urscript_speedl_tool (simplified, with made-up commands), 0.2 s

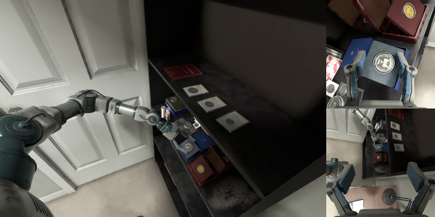R 35 53 11, 0 63 78, 84 -42 34, 96. L 125 622 419, 77 52 -36, -60 41 -68, 57. Base. Camera 1437, 0 67 74, 100 0 0

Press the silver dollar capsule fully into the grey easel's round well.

right: speedl(in_tool([0.000, 0.000, 0.000, 0.00, 0.00, 0.00]), a=5)
right: rq_move(0)
left: speedl(in_tool([0.000, 0.000, 0.000, 0.00, 0.00, 0.00]), a=5)
left: rq_move(103)
set_base([0.000, 0.000, 0.00])
